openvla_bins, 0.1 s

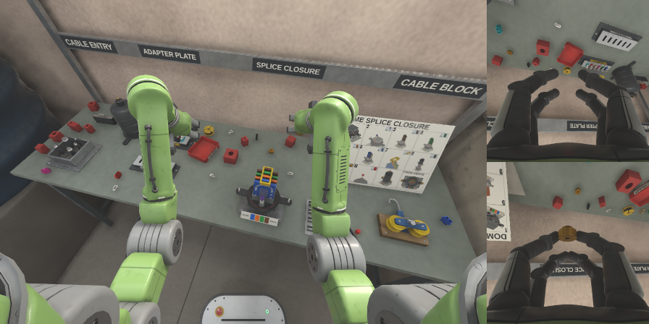R 191 -124 683, 0 -9 100, -100 0 0, 20, tips 19 -18 146, 18 18 146, -18 5 145, -18 -4 145. L -189 -90 659, 0 14 99, -100 0 0, 29, tips 18 23 147, 18 -22 146, -18 -22 146, -18 22 146. Base. Head 0 52. Camera 1598, 0 -61 -79

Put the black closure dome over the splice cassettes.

128 128 128 128 128 128 10 128 128 128 128 128 128 128 128 128 128 128 128 128 128 128 128 128 128 58 128 128 128 128 128 128 128 128 128 128 128 128 127 139 123 128 128
